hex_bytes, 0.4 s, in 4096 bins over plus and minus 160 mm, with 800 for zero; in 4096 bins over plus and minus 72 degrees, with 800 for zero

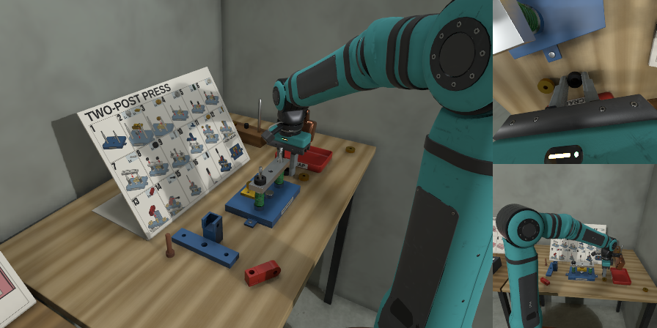R 120 516 845, 0 100 0, -83 0 56, 26. Camera 530, 1 51 86, 100 -1 0

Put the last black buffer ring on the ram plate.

7F98045AF800800800FFF
